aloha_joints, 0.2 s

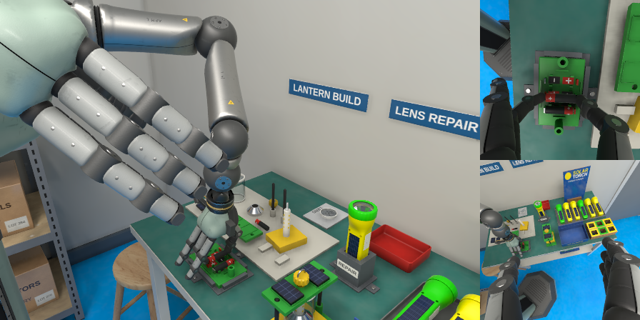R joints 116 78 -78 141 -70 11 -142, 457 -205 484, 53 43 -73, 60 -80 -3, 126, tips 0 -75 145, 23 74 147, 0 74 147, -23 74 147. L joints 86 29 -125 105 -64 -7 29, 405 196 45, -12 13 -98, 72 70 0, 46, tips 0 34 145, 23 -88 141, 0 -30 146, -23 -87 142. Torso joints 838. Base. Camera 569 -464 587, -14 90 -41, 99 14 -2
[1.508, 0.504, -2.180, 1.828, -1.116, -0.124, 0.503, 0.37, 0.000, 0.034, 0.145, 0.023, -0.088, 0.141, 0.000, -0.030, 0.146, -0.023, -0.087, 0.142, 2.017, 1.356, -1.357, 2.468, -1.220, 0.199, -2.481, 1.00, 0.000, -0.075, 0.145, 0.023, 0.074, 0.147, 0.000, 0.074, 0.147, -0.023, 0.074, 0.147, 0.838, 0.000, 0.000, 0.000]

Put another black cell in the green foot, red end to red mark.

[1.509, 0.504, -2.180, 1.828, -1.116, -0.124, 0.503, 0.38, 0.000, 0.035, 0.145, 0.023, -0.089, 0.141, 0.000, -0.031, 0.146, -0.023, -0.088, 0.142, 2.017, 1.357, -1.357, 2.468, -1.220, 0.199, -2.481, 1.00, 0.000, -0.075, 0.145, 0.023, 0.074, 0.147, 0.000, 0.074, 0.147, -0.023, 0.074, 0.147, 0.838, 0.000, 0.000, 0.000]
